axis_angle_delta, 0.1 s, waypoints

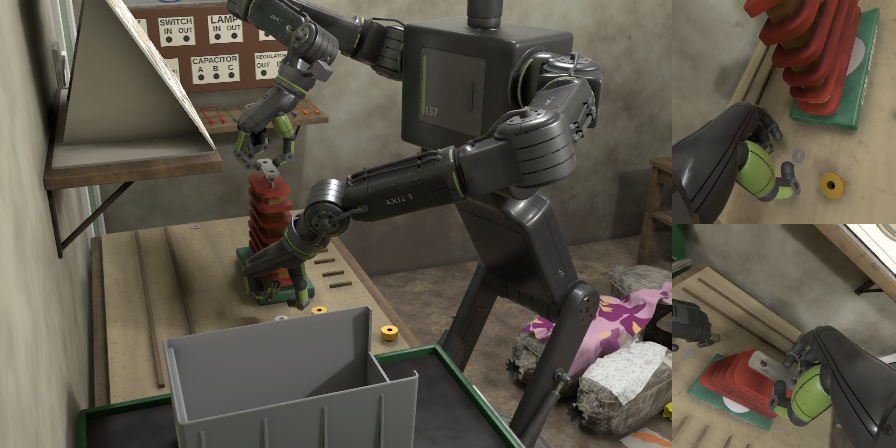R 464 -74 215, -1 8 -100, 94 -33 -3, 10, tips 19 29 108, 18 63 109, 6 46 63, -10 43 55, -22 42 50. L 542 69 39, -1 0 -100, -42 91 0, 19, tips 16 -23 106, 17 -69 107, 6 -44 74, -10 -40 66, -21 -39 60. Base. Camera 1092 956 630, -55 -73 -40, -80 61 -1

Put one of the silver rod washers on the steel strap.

right position: 0.1 -0.1 0.0; rotation: -0.80 0.60 -0.06 0.6; gripper: 0.0; thumb: 0.1 1.9 -1.0; index: 0.3 -1.9 -1.2; middle: 0.0 -0.1 0.0; ring: 0.0 0.0 -0.1; little: 0.0 0.1 0.0
left position: 0.0 0.0 -0.1; rotation: 0.74 -0.53 0.42 0.6; gripper: 1.7; thumb: 0.1 -0.1 0.0; index: 0.0 0.0 0.1; middle: 0.0 0.0 -0.1; ring: 0.0 0.0 0.0; little: 0.0 0.0 -0.1
base: 0.0 0.0 0.0
